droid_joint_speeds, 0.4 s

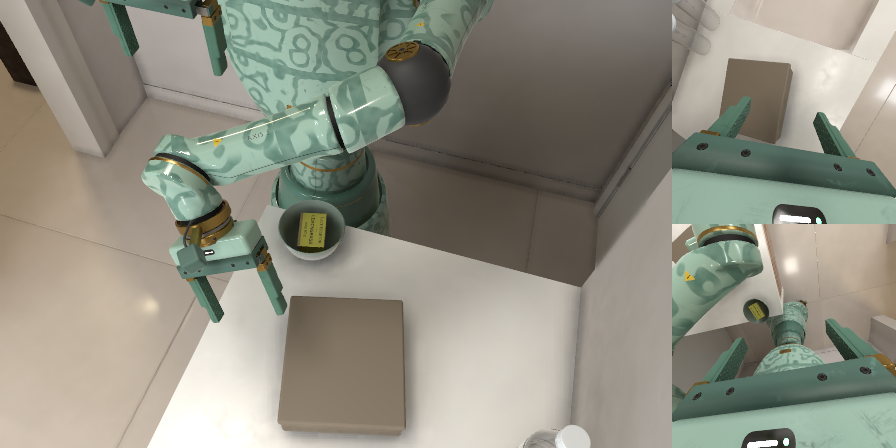R joints 136 19 -96 90 -94 120 -150, 408 -53 429, 0 0 -100, 0 -100 0, 110. L joints 104 3 -111 70 110 -109 112, 591 85 179, 34 43 -84, 23 -90 -37, 88. Torso joints 352. Camera 875 306 862, -54 -18 -82, -31 95 0

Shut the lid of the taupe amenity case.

[0.00, 0.00, 0.00, 0.00, 0.00, 0.00, 0.01, 0.00, 0.06, 0.04, -0.01, 0.07, 0.03, 0.07, 0.00, 0.20, 0.002]
